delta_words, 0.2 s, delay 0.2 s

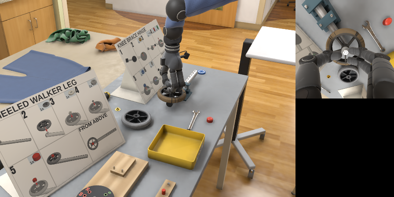R 102 666 1199, 0 100 -1, 43 -1 -90, 14, tips 0 -19 158, 15 18 161, -15 17 160. Base. Camera 1585, 0 51 86, 100 -1 0

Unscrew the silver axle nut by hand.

R left 1 away 5 cw 47 close 1t500500500i500500500m500499500 B500500500
